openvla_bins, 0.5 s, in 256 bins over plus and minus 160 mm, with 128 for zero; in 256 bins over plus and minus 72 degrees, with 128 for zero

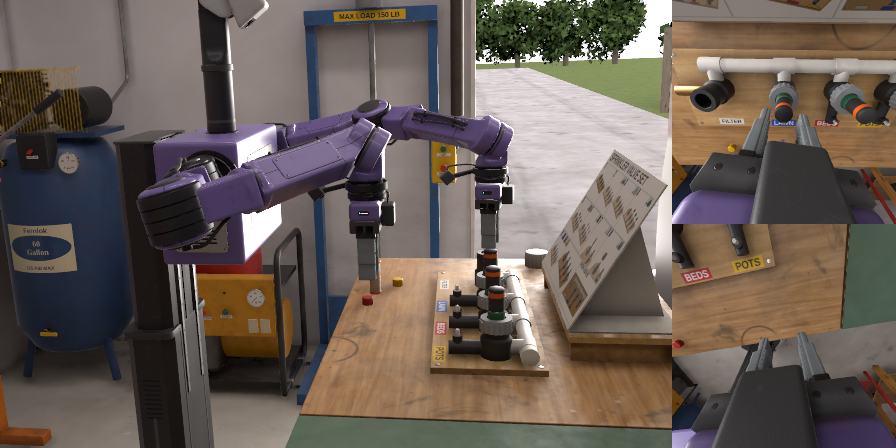R 56 76 1266, 4 97 23, -15 24 -96, 39. L 318 32 1535, 4 97 23, -32 23 -92, 39. Base. Camera 553, -4 -97 -23

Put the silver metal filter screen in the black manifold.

128 128 128 128 128 128 106 73 129 173 128 128 129 138 128 128 128
